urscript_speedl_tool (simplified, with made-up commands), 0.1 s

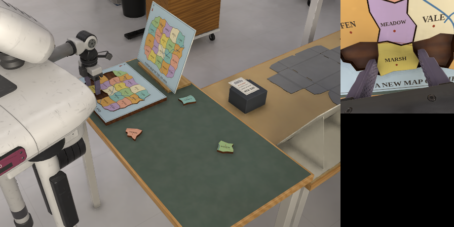R -332 946 1366, -1 100 0, 66 1 -75, 63. Base. Camera 973, 0 62 78, 100 1 0

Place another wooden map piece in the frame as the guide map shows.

speedl(in_tool([-0.001, 0.000, 0.004, 0.00, 0.00, 0.00]), a=5)
rq_move(85)
set_base([0.000, 0.000, 0.00])
